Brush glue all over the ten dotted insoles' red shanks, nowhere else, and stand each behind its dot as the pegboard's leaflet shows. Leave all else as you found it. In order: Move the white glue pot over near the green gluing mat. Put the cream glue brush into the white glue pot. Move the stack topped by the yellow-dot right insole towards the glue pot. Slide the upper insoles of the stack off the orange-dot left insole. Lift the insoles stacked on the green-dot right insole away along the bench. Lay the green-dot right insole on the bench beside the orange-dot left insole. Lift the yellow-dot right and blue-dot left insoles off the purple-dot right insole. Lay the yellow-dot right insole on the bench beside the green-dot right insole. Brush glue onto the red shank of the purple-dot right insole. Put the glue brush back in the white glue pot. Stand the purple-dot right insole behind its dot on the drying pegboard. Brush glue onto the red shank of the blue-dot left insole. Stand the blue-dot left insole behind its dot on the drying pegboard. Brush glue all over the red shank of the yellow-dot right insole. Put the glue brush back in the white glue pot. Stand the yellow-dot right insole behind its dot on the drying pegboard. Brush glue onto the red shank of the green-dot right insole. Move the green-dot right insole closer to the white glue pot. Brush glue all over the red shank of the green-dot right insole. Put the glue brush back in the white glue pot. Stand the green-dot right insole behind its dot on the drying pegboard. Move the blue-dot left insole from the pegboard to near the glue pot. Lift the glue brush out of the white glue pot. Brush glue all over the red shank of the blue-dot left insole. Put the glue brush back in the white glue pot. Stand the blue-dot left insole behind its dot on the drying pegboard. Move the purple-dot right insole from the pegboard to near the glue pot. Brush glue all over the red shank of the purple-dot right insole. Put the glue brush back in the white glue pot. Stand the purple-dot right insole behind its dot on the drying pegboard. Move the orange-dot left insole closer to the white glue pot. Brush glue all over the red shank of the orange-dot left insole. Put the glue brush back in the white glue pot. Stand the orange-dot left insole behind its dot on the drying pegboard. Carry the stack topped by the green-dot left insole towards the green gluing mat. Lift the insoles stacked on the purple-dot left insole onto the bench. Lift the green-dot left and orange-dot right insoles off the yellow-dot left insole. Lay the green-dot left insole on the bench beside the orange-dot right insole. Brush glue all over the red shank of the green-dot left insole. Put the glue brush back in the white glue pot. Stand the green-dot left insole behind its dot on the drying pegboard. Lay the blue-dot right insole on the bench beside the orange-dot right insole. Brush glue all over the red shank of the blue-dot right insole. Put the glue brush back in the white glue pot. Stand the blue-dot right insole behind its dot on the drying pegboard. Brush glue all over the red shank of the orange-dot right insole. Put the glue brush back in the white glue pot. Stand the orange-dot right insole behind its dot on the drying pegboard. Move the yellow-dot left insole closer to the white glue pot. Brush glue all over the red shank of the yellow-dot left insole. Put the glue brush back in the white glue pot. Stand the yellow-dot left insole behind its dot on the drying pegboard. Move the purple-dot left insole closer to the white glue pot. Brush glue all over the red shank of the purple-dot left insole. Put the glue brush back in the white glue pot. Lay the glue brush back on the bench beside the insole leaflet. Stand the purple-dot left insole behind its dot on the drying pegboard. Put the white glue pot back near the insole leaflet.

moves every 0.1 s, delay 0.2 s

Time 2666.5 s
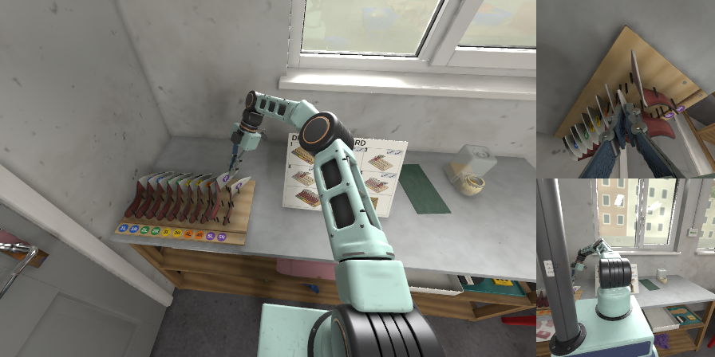C549 R467663396461587470571508430003e536580343 E506549

R500511501
R500513501
R500515500
R500517500
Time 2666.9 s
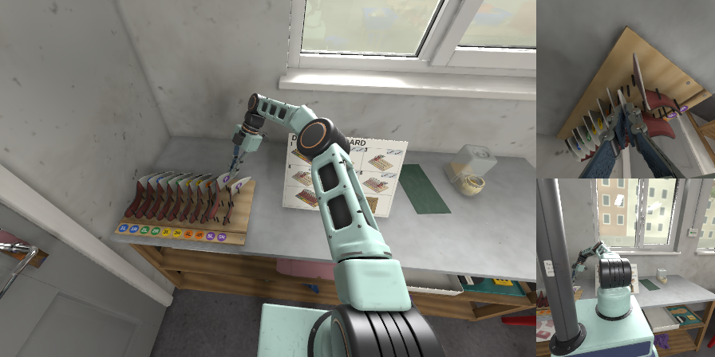C549 R467666397458585469569508428003e536584343 E506549

R500515500
R500514500
R500511500
R500507500
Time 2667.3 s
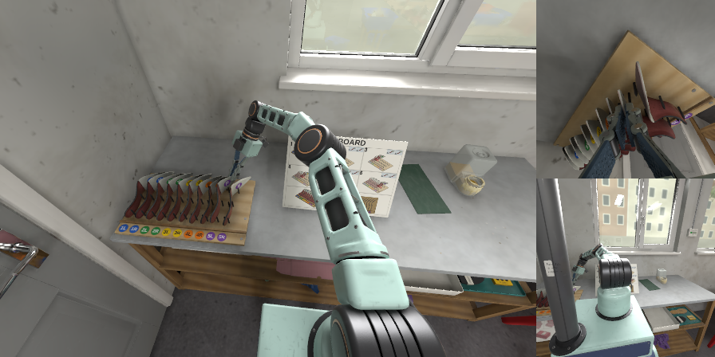C549 R467672397458585468570508429003e534589344 E506549

hold
hold
hold
R500500500500500500510
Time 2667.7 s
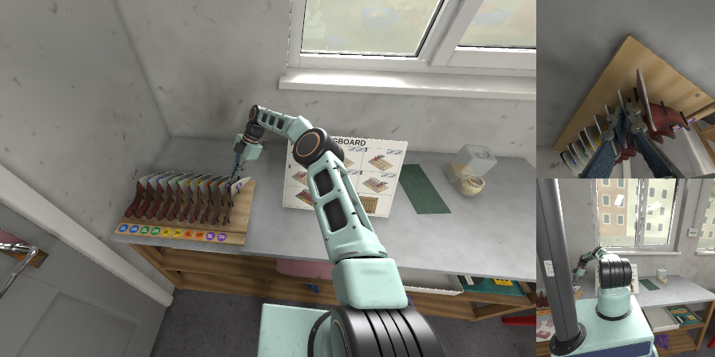C549 R467676397458585469569508428003e534591344 E506549

R500500500500500500507
hold
hold
R500495500
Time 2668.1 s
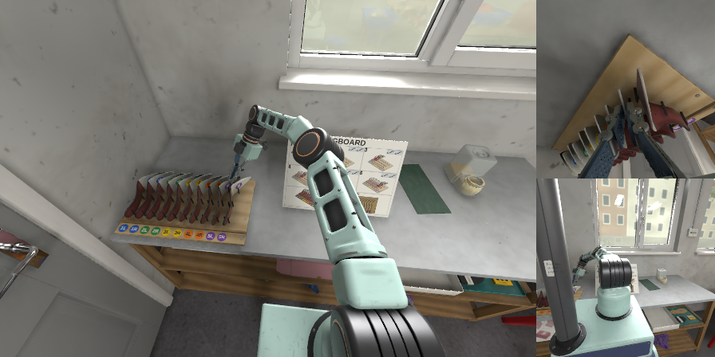C549 R467676397458585469570508429012e534590344 E506549

R500486500
R500474500
R500462500
R506453501499502499540
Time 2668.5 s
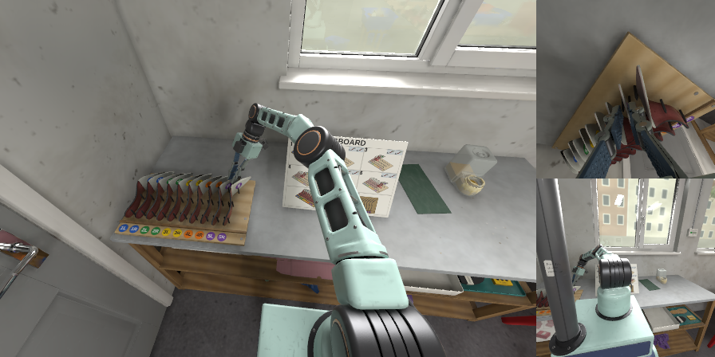C549 R467673397458585469570508429013e535588344 E506549

R515447502499506496540
R528449503498512494540
R542457504497518492540
R552465506496522490540
